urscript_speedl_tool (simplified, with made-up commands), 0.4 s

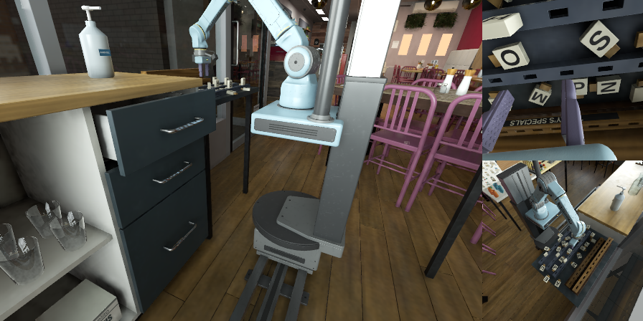R -206 95 1280, 0 100 0, -34 0 -94, 58. Base. Camera 982, 1 42 91, 100 -3 0

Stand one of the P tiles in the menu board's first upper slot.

speedl(in_tool([0.226, -0.145, 0.036, 0.01, -0.02, -0.47]), a=5)
rq_move(50)
set_base([0.000, -0.001, 0.000])
